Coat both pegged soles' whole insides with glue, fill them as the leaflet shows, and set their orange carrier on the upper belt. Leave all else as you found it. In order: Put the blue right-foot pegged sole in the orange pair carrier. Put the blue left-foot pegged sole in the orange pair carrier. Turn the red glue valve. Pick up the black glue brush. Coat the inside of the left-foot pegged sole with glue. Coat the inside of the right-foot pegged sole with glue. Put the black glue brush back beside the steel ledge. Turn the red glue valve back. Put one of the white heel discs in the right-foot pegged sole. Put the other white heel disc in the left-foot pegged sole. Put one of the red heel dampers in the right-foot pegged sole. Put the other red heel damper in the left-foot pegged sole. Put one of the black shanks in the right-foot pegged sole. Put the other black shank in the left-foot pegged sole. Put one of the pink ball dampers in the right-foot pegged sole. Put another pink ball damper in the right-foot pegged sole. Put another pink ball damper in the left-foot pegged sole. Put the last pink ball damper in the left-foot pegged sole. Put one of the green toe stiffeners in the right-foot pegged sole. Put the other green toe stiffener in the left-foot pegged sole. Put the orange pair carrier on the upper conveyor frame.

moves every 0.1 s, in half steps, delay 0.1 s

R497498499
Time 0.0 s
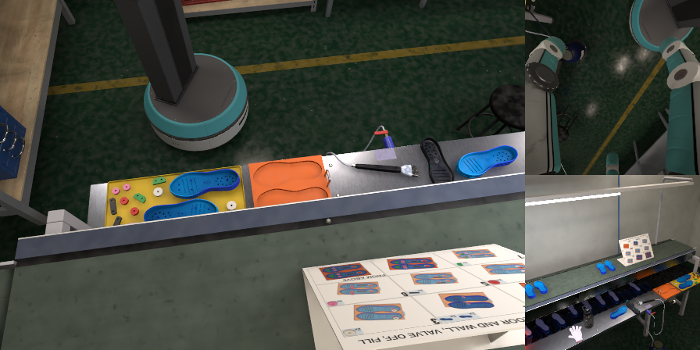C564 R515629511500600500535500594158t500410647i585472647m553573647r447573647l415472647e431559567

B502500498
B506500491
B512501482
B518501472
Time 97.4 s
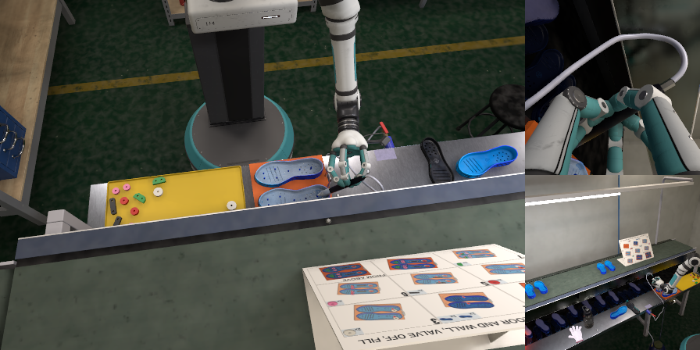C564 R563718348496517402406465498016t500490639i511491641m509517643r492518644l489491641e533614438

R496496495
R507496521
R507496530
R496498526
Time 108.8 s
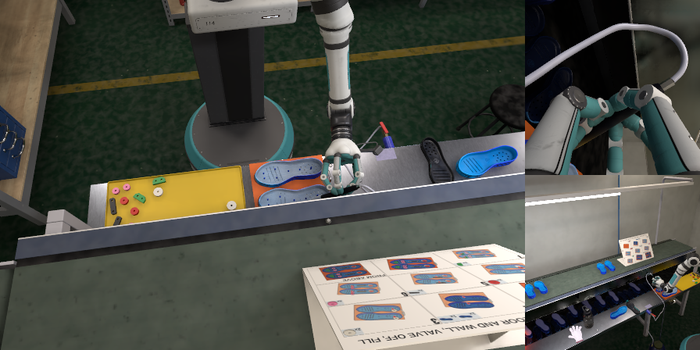C564 R561720346496517402408462497016t500490639i511491641m509517643r492518644l489491641e533616436

R495462509500500500500t501508494
R477456502501498506500t501508495
R482472499t501508495
Rt501508495
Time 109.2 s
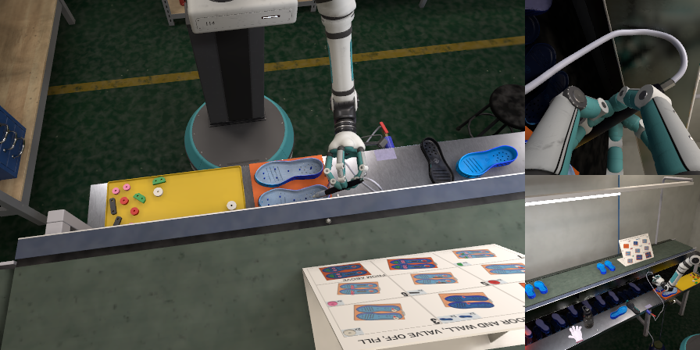C564 R559714346496518402408461497016t500490639i511491641m509517643r492518644l489491641e530610438

R499498503t501508495
Rt501508494
R493488503507496506500t501508494
R482470504522484516500t501508495
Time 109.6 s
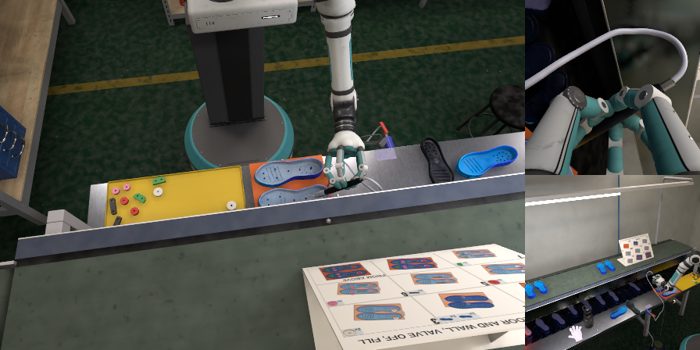C564 R559713346497519402409459495016t500490639i511491641m509517643r492518644l489491641e530608438

R474454505537472525500t501508495
R468450507542464532500t502508495
R466454508543456534500t502508495
R466458508541452534500t502508494
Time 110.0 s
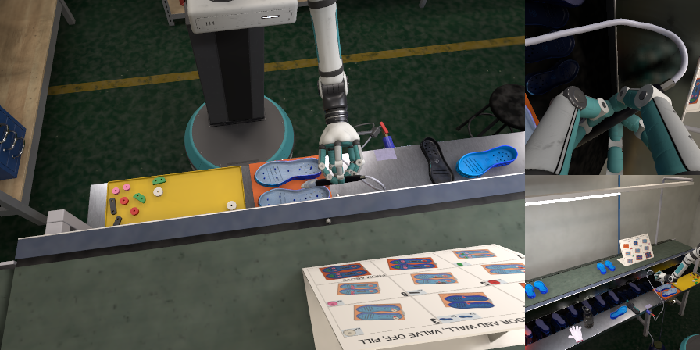C564 R553705348513547413425447460016t500490639i511491641m509517643r492518644l489491641e513587443

R464462507538450536500t502508494
R464468507534448538500t502508494
R464472507529446537500t502508495
R466476508527444536500t502508495
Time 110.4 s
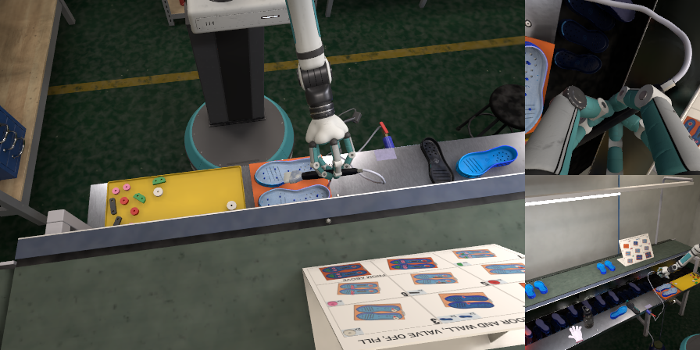C564 R547699350525569433458445428016t500490639i511491641m509517643r492518644l489491641e501577447

R464480507527444536500t502508495
R463482505527444536500t502508495
R463484505527444536500t502508494
R462486508525444537500t502508494
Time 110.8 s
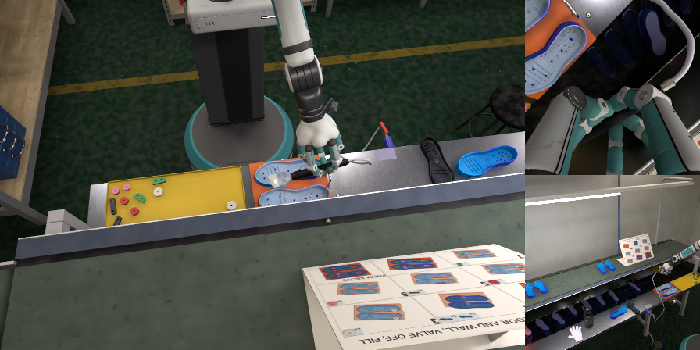C564 R540696352526587459506456410016t500490639i511491641m509517643r492518644l489491641e493573448

R462486508527444536500t502508495
R462486508529444535500t502508495
R462488508529446535500t502508495
R460488509527452532500t502508494
